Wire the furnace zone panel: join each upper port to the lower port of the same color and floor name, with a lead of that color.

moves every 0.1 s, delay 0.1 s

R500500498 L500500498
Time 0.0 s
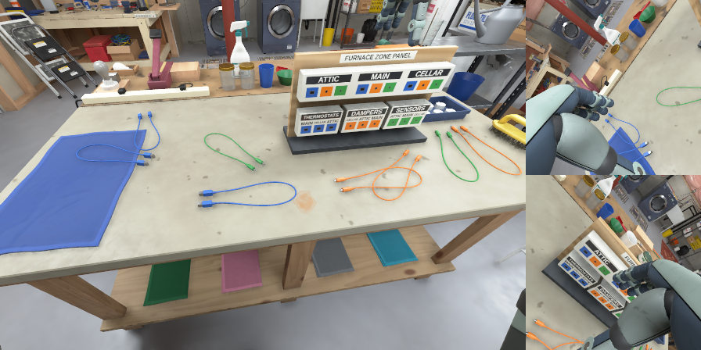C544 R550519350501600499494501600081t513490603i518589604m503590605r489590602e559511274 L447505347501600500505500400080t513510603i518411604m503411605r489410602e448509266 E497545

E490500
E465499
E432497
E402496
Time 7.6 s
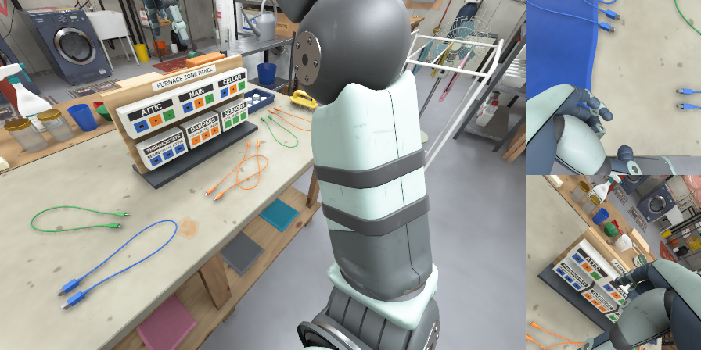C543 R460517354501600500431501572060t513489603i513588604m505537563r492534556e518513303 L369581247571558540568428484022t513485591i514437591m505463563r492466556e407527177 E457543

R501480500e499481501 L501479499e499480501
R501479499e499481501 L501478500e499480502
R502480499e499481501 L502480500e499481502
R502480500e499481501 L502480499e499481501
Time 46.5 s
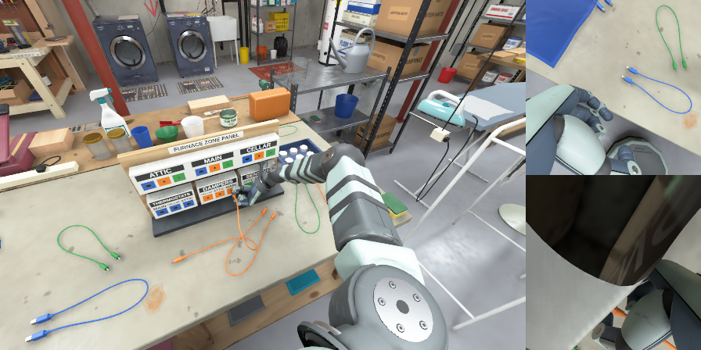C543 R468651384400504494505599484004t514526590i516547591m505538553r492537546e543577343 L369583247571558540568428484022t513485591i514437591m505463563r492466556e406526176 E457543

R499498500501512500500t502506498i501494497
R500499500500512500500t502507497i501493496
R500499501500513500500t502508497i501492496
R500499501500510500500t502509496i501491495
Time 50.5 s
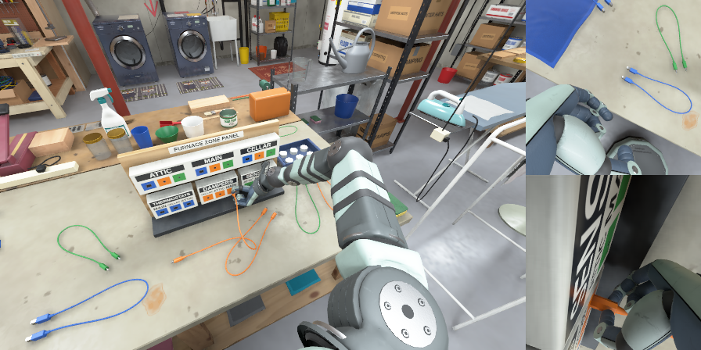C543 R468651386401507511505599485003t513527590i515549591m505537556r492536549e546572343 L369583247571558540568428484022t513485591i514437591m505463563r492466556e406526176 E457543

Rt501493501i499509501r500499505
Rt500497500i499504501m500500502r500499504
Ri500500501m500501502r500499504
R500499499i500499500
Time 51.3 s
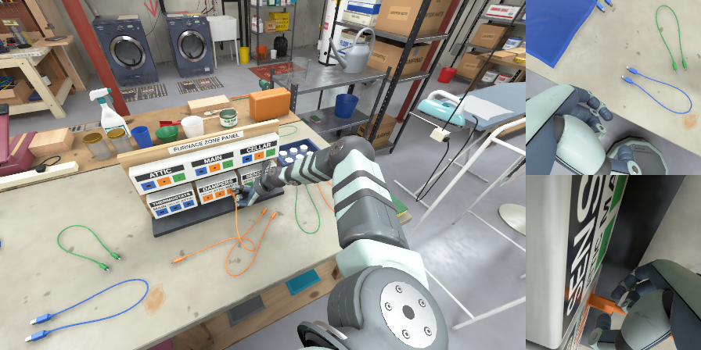C543 R469651385401507511505599485012t514522591i514557592m505537563r492533558e547572343 L369583247571558540568428484022t513485591i514437591m505463563r492466556e406526176 E457543

R522499481r500500498
R526499474
R528499468
R527499463500499500500
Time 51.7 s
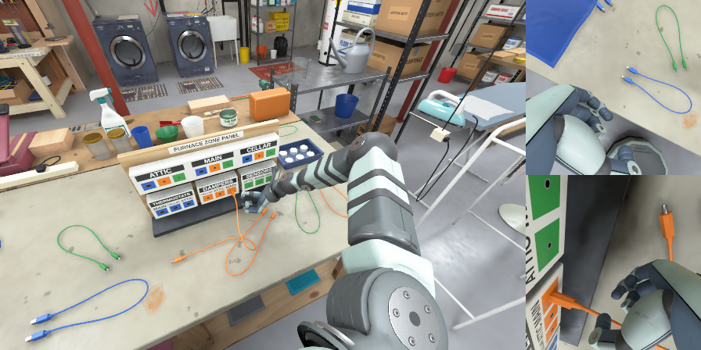C543 R479651376401507511506599485012t514522591i514557592m505537563r492533556e556568340 L369583247571558540568428484022t513485591i514437591m505463563r492466556e406526176 E457543

R521500463502498499500
R513500466505496499500t500498500i500502500
R502500474509494499500t499494500i499505500
R493501482512493498500
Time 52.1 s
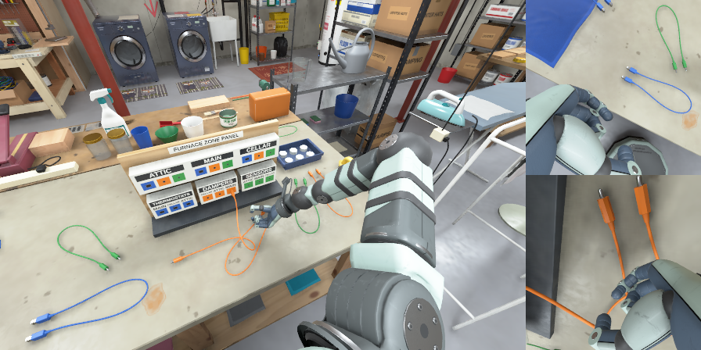C543 R487651362401508507507599491014t514521591i514558592m505537563r492533556e567565336 L369583247571558540568428484022t513485591i514437591m505463563r492466556e406526177 E457543

R487501486514491497500
R483500489516490497500i500501500
R482500490516490497500
R482500490515490497500
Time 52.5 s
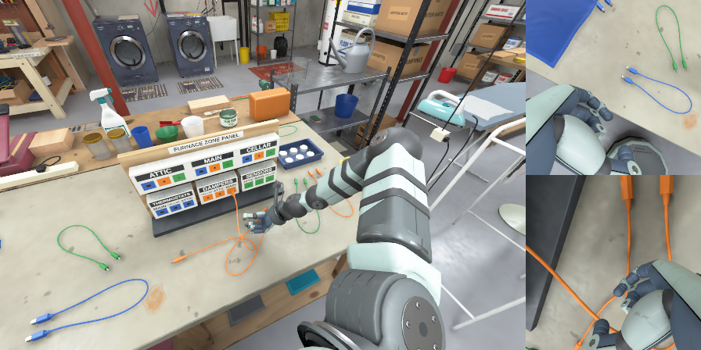C543 R481652356401511496511598514020t513517591i514562592m505537563r492533556e563563337 L369583247571558540568428484022t513485591i514437591m505463563r492466556e406526177 E457543

R482500491515490497500
R483500491516490497500
R483499491516490496500
R483499491515490496500
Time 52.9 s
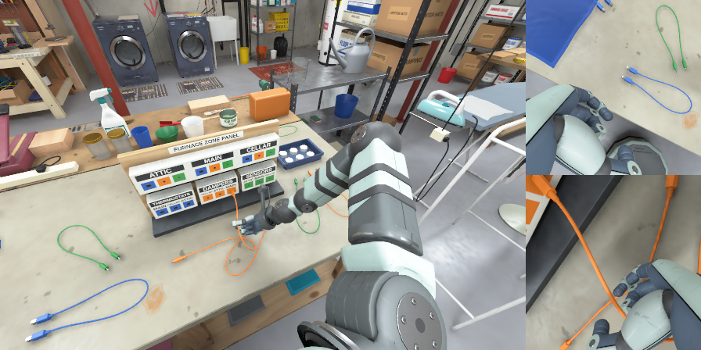C543 R473652351403518484511591539020t513517591i514562592m505537563r492533556e555562340 L369583247571558540568428484022t513485591i514437591m505463563r492466556e406526176 E457543

R483499491515489496500
R484500491515489495500
R484500491514490495500
R484500491514490495500
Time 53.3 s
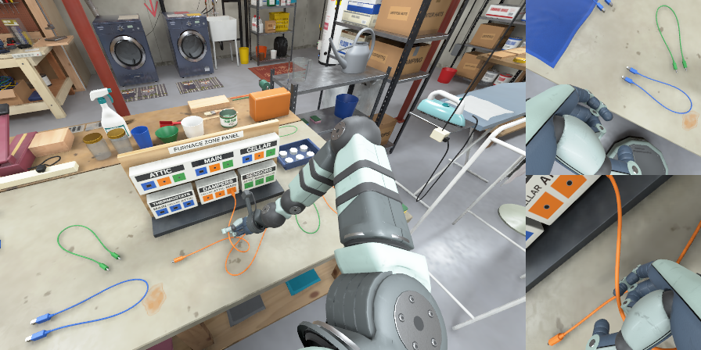C543 R465653347408530474509579561020t513517591i514562592m505537563r492533556e545560341 L369583247571558540568428484022t513485591i514437591m505463563r492466556e406526176 E457543

R484499491514489495500
R484499491515489495500
R484499492515489495500
R484499492514489495500
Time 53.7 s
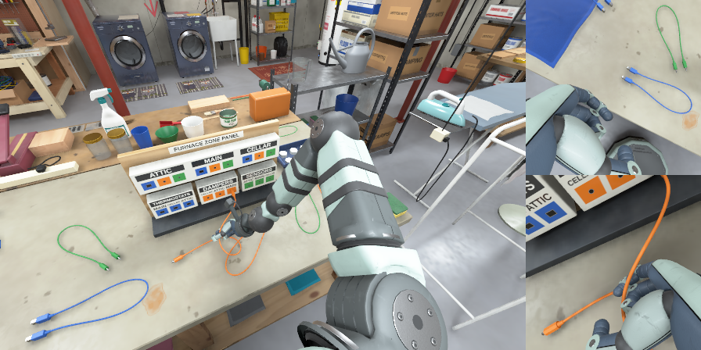C543 R458653343416543468502563578020t513517591i514562592m505537563r492533556e534557341 L369583247571558540568428484022t513485591i514437591m505463563r492466556e407526176 E457543

R485499492514490495500
R485499491514489495500
R485499491514489495500
R485500492514489495500
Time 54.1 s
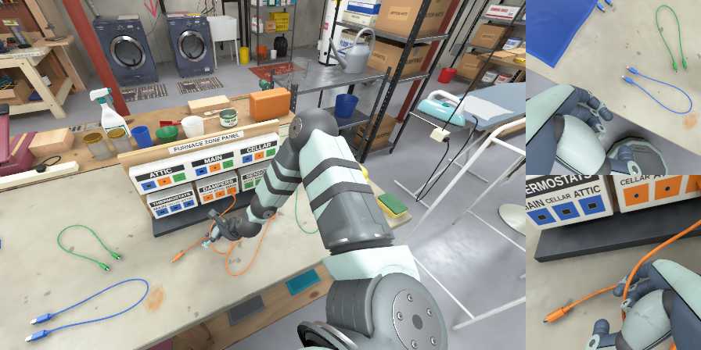C543 R452654340425556465492545589020t513517591i514562592m505537563r492533556e523555340 L369583247571558540568428484022t513485591i514437591m505463563r492466556e407526176 E457543

R485500491514489495500
R485499491514489494500
R485499491514489494500
R485499491514489495500
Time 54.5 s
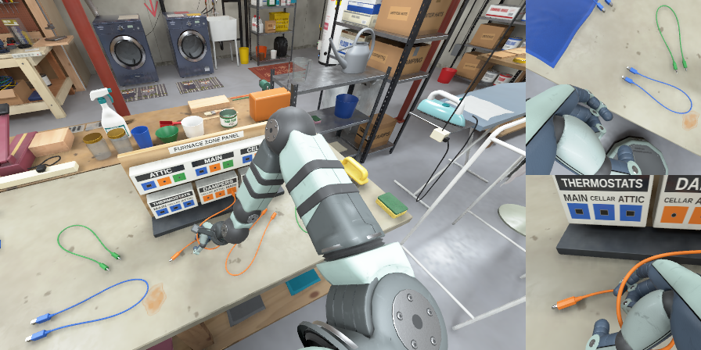C543 R445654336437570467480526594020t513517591i514562592m505537563r492533556e512552336 L369583247571558540568428484022t513485591i514437591m505463563r492466556e407526176 E457543

R486500492514489495500
R486500492514489495500
R488503492513490496500
R490508493511492496500
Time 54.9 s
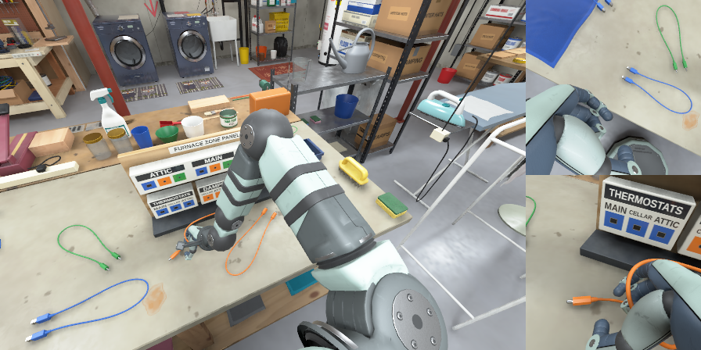C543 R439655333447581473465508593020t513517591i514562592m505537563r492533556e501551331 L370583247571558540568428484022t513485591i514437591m505463563r492466556e407526176 E457543

R493511495507495497500
R496513498504497498500
R500512499502498499500
R502509500
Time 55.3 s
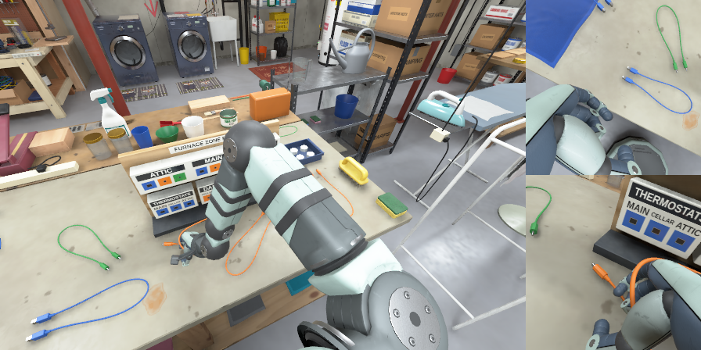C543 R436661331453585478458500591020t513517591i514562592m505537563r492533556e494554327 L370583247571558540568428484022t513485591i514437591m505463563r492466556e407526177 E457543

R502505500
hold
hold
hold
hold
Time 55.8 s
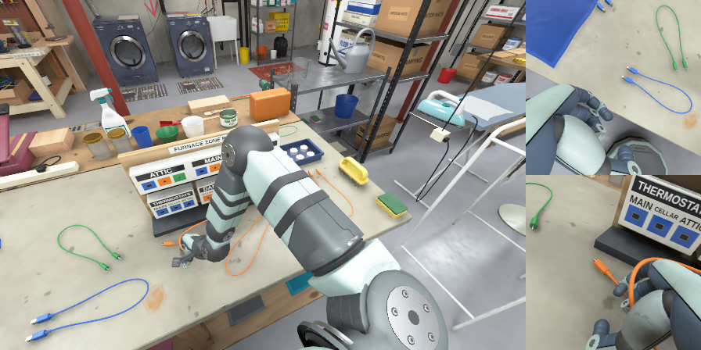C543 R436663331453585478458500591020t513517591i514562592m505537563r492533556e493557328 L370583247571558540568428484022t513485591i514437591m505463563r492466556e407526176 E457543

hold
R502500501
hold
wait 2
R498499500500502500500
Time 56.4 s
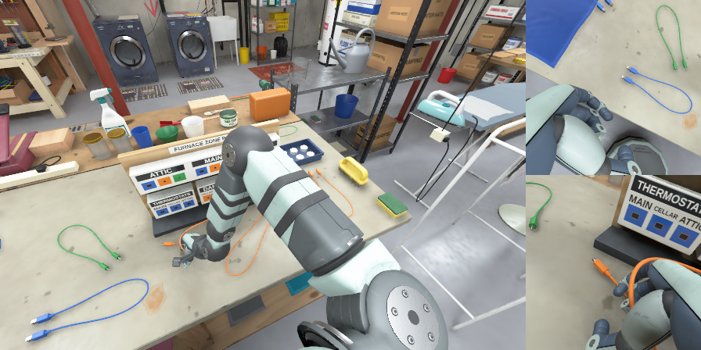C543 R436663331453585478458500591020t513517591i514562592m505537563r492533556e493557328 L370583247571558540568428484022t513485591i514437591m505463563r492466556e407526176 E457543

R493499501501504501500
R488498502501507501500
R485496504500510500500
R483494507500513501500
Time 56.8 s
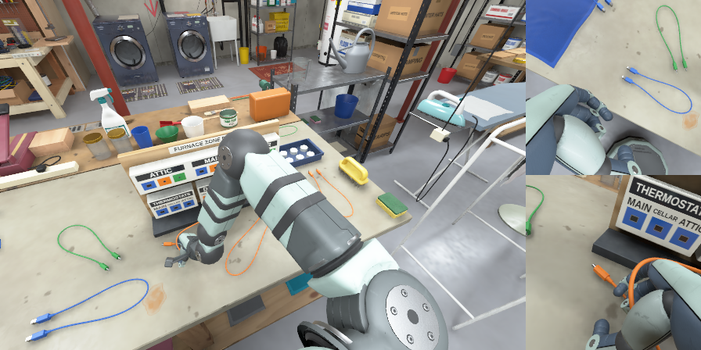C543 R432662332450585482465499594020t513517591i514562592m505537563r492533556e492558327 L370583247571558540568428484022t513485591i514437591m505463563r492466556e407526176 E457543

R484492509500515501500
R488491511500515501500
R492490512500515501500
R496495510500513501500
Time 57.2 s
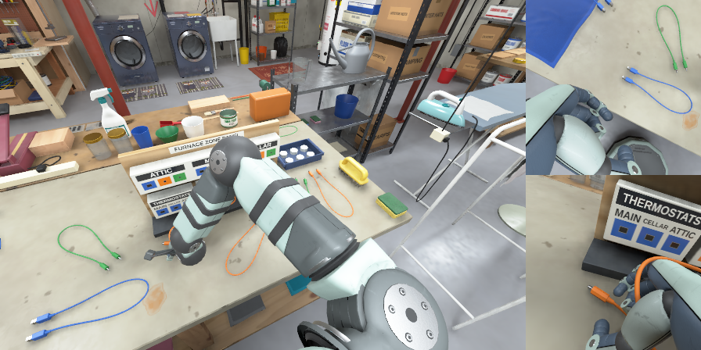C543 R425659337446584493486500599020t513517591i514562592m505537563r492533556e488560324 L370583247571558540568428484022t513485591i514437591m505463563r492466556e407526176 E457543

R499501508500510501500
R500507506500507500500
R501510503500504500500
R501510501
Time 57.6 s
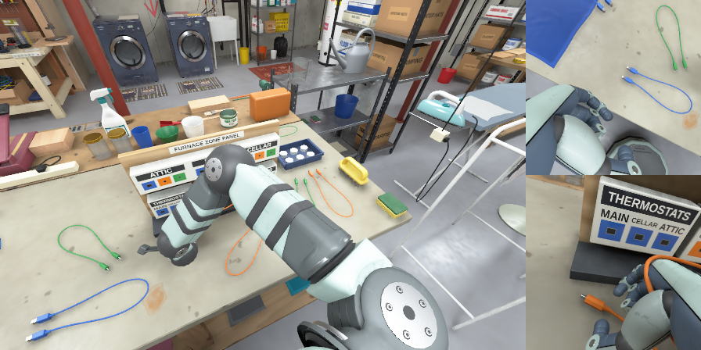C543 R423660340446584500500500600020t513517591i514562592m505537563r492533556e486563323 L370583247571558540568428484022t513485591i514437591m505463563r492466556e407526176 E457543

R502507501
R502503500
hold
R501500500
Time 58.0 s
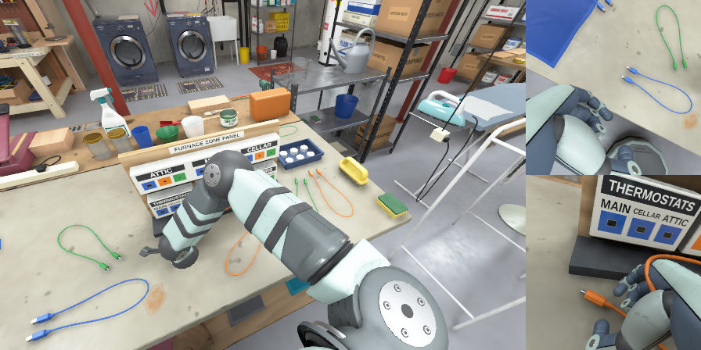C543 R424663340445584501501500600020t513517591i514562592m505537563r492533556e485566323 L370583247571558540568428484022t513485591i514437591m505463563r492466556e407526176 E457543

hold
Rt500502500i500498500
R501500500t500503499i500498499m500500499
R501500501t501506498i501494498m500500498r500501498
R500501503t501509497i501491497m500500497r500500497
R499502504t501509497i501492497m500500497
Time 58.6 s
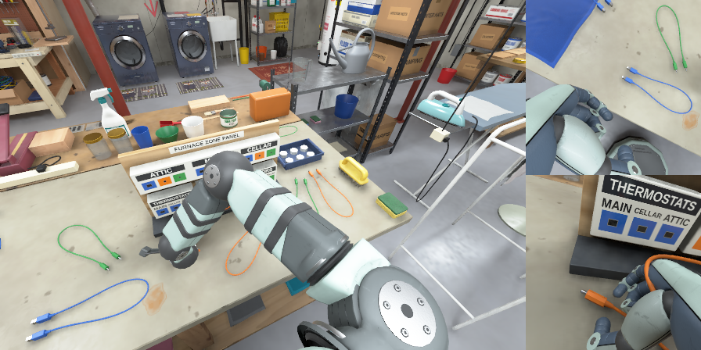C543 R423663341445584501501500600016t514520590i514559591m505537562r492534555e485567323 L370583247571558540568428484022t513485591i514437591m505463563r492466556e407526176 E457543

R499502504t501507499i501494499m500500497r500500498
R499502504t500503500i500498500m500500497r500500498
R499502504500499500500t500500501i500500501r500500498
R499502504t500499501i500501501m500500497r500500498
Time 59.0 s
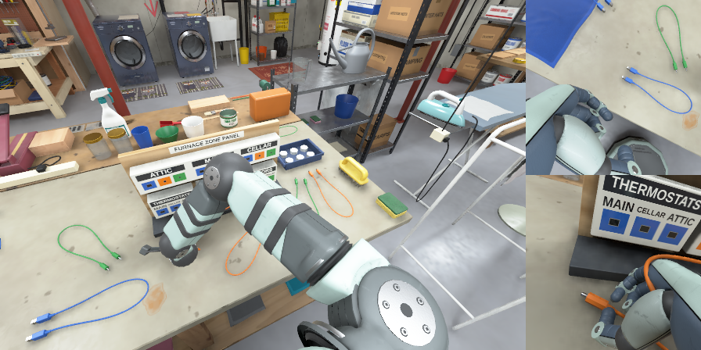C543 R422665342445584501501500600003t515529588i515551589m505537558r492534552e485568323 L370583247571558540568428484022t513485591i514437591m505463563r492466556e407526176 E457543

R498502504r500500498
R498502503i500500501r500501499
R499502503t500500501i500500501m500500501
R499502503m500500502r500501501
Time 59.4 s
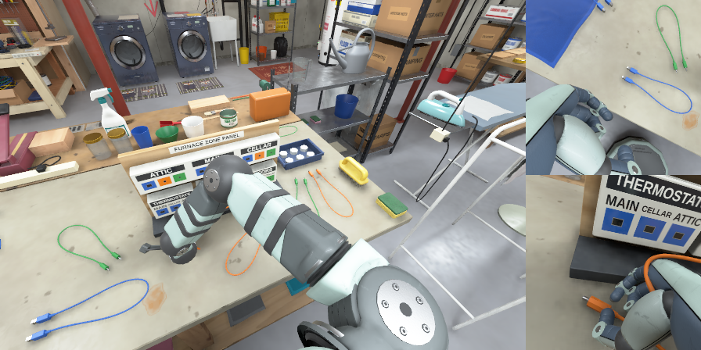C543 R421666344445584500500500600004t515528589i515552590m505537555r492534550e484569323 L370583247571558540568428484022t513485591i514437591m505463563r492466556e407526176 E457543

R500502503m500500503r500500502
R501503502i500500501r500500502
R501504501t500499500m500500502r500500502
R501505500m500500502
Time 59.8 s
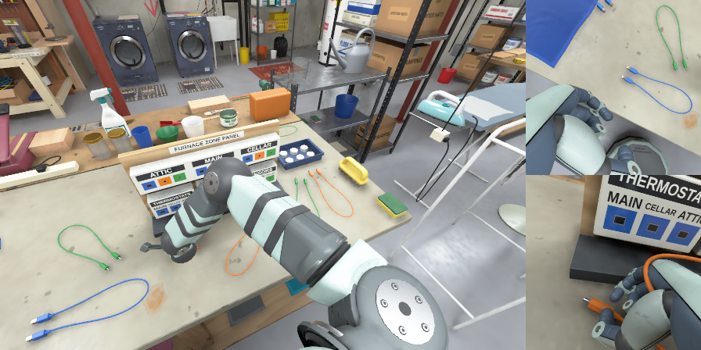C543 R420667345445584500500500600004t515528590i515552591m505537558r492534551e484571323 L370583247571558540568428484022t513485591i514437591m505463563r492466556e407526176 E457543

R501505500r500500501
R501505499
R502504499m500500501r500499501
R502502500
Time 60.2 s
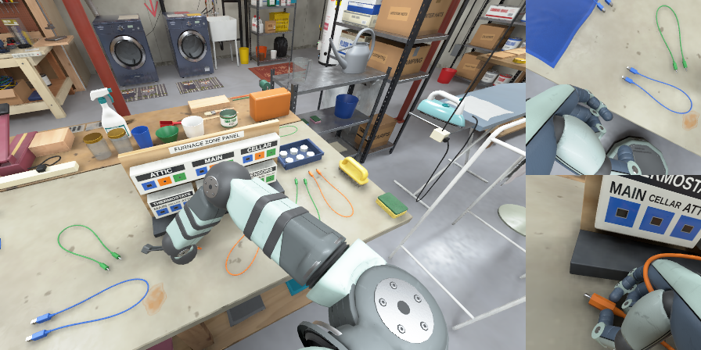C543 R420670345445584500500500600005t515527590i515552591m505537560r492535553e484573322 L370583247571558540568428484022t513485591i514437591m505463563r492466556e407526176 E457543

hold
hold
Rt500501500i500499499
Rt500504499i500496498m500500499
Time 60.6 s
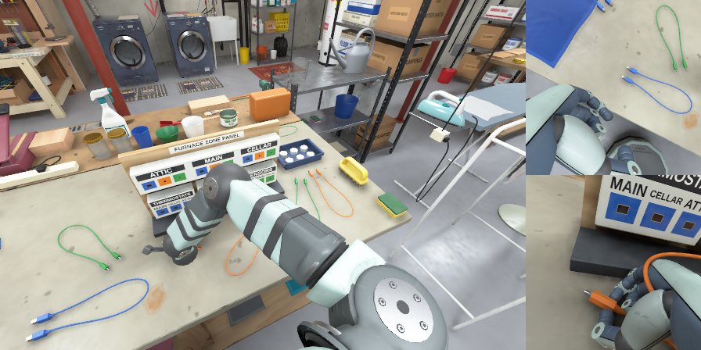C543 R420670345445584500500500600005t515527590i515552592m505537560r492534554e484573322 L370583247571558540568428484022t513485591i514437591m505463563r492466556e407526176 E457543

Rm500500497r500500498
hold
Rt500503499m500500497r500500498
Rm500500497r500500498
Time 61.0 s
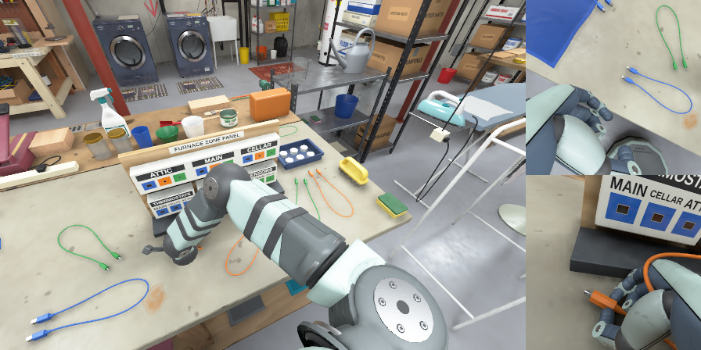C543 R420670345445584500500500600003t515528590i515550591m505537558r492534552e484573322 L370583247571558540568428484022t513485591i514437591m505463563r492466556e407526176 E457543

Rt501504499i501497499r500500498
Ri501496499m500500498r500500498
Rm500500498r500501498
Rt500505498i500495498r500501498
